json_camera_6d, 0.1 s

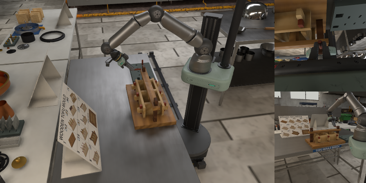R -34 -156 1501, 69 50 52, -16 -60 78, 10. Base. Camera 969, -1 -79 -61
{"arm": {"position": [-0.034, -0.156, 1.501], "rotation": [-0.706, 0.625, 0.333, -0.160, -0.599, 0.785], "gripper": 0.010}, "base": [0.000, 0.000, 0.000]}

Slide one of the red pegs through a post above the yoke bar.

{"arm": {"position": [-0.034, -0.151, 1.505], "rotation": [-0.708, 0.623, 0.332, -0.159, -0.599, 0.785], "gripper": 0.000}, "base": [0.000, 0.000, 0.000]}
